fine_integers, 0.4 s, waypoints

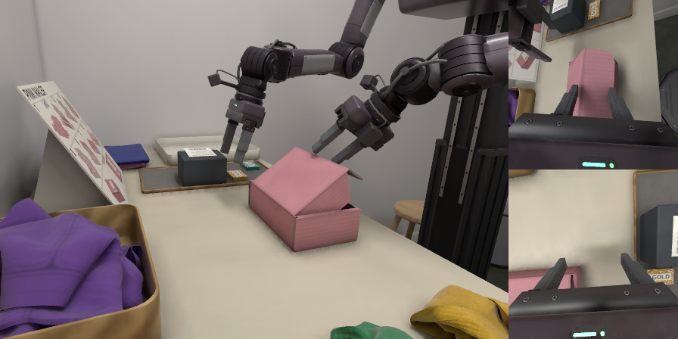R 553 -122 122, 29 -1 -96, -2 -100 0, 90. L 391 23 144, 42 -55 -72, -86 1 -51, 49. Base. Camera 793 573 290, -38 -88 -27, -92 39 4
55285,-12225,12206,31035,-257,4623,9028,39088,2251,14368,18527,-22145,11602,4924,0,0,0

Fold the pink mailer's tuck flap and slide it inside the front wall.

55598,-5640,9360,31336,-258,2215,9028,39094,2288,14327,18506,-22176,11647,4931,15,-6,3
